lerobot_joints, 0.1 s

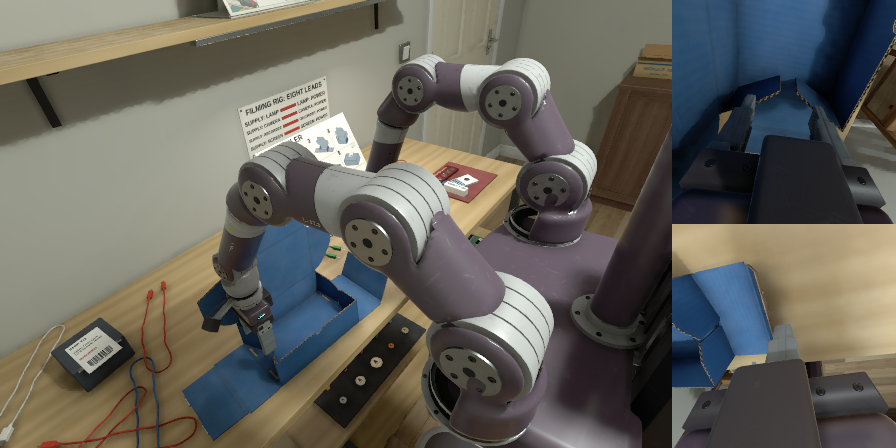R joints 2 36 42 86 28 17 -16, 429 -176 70, 3 13 -99, -22 -97 -14, 0. L joints -2 46 33 69 0 32 -101, 509 170 85, 1 0 -100, -97 23 0, 67. Torso joints 791. Base. Camera 24 469 751, 50 -64 -58, -82 -56 -9
{"right_j1.pos": 2.4, "right_j2.pos": 36.1, "right_j3.pos": 41.7, "right_j4.pos": 86.1, "right_j5.pos": 27.7, "right_j6.pos": 16.6, "right_j7.pos": -16.1, "right_grip.pos": 0, "left_j1.pos": -2.3, "left_j2.pos": 46.4, "left_j3.pos": 32.7, "left_j4.pos": 69.1, "left_j5.pos": -0.2, "left_j6.pos": 31.6, "left_j7.pos": -100.8, "left_grip.pos": 72, "t1.pos": 790.5, "forward.pos": 0.0, "left.pos": 0.0, "turn_left.pos": 0.0}

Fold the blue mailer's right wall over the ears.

{"right_j1.pos": 2.0, "right_j2.pos": 35.3, "right_j3.pos": 49.3, "right_j4.pos": 78.5, "right_j5.pos": 42.9, "right_j6.pos": 19.0, "right_j7.pos": -30.1, "right_grip.pos": 0, "left_j1.pos": -2.3, "left_j2.pos": 47.6, "left_j3.pos": 32.7, "left_j4.pos": 68.5, "left_j5.pos": 0.2, "left_j6.pos": 31.5, "left_j7.pos": -100.9, "left_grip.pos": 71, "t1.pos": 789.5, "forward.pos": 0.1, "left.pos": 0.1, "turn_left.pos": 0.0}
